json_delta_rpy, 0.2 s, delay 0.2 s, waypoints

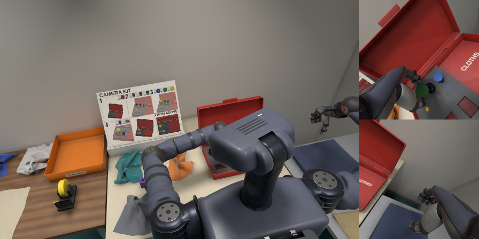R 425 -517 224, 0 0 -100, 99 -16 0, 60, tips 15 10 124, 21 84 125, 4 84 125, -13 85 122, -27 86 109. L 550 -95 95, -1 0 -100, -97 24 1, 32, tips 15 -22 124, 24 -69 125, 6 -69 125, -10 -42 56, -22 -42 51. Base. Camera -235 217 977, 76 -11 -64, -20 -98 -7

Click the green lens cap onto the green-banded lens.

{"right": {"position": {"x": 0.2, "y": -0.3, "z": 0.2}, "rotation": {"roll": 0.1, "pitch": 0.0, "yaw": 0.1}, "thumb": {"thumb_x": 0.2, "thumb_y": 0.3, "thumb_z": 0.0}, "index": {"index_x": 0.0, "index_y": -0.3, "index_z": 0.0}, "middle": {"middle_x": 0.0, "middle_y": -0.3, "middle_z": 0.0}, "ring": {"ring_x": 0.0, "ring_y": -0.2, "ring_z": 0.0}, "little": {"little_x": 0.1, "little_y": 0.0, "little_z": 0.0}}, "left": {"position": {"x": 9.0, "y": -16.1, "z": -28.0}, "rotation": {"roll": 0.1, "pitch": -0.7, "yaw": 2.0}, "grip": 0.18, "thumb": {"thumb_x": 1.1, "thumb_y": -17.3, "thumb_z": -3.7}, "index": {"index_x": -1.2, "index_y": 8.2, "index_z": -1.9}, "middle": {"middle_x": -0.2, "middle_y": 7.7, "middle_z": -2.2}, "ring": {"ring_x": -0.2, "ring_y": -0.2, "ring_z": -0.1}, "little": {"little_x": 0.4, "little_y": 0.0, "little_z": -0.2}}}
